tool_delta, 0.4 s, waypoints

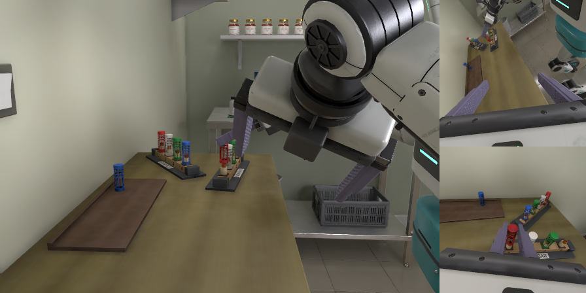R 12 217 1038, -81 50 32, 36 0 93, 24. L 92 137 481, -1 62 78, 90 35 -27, 128. Base. Camera 1196, 0 22 98, 100 0 0

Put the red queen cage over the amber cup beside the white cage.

R486500509500500500491 B500500500
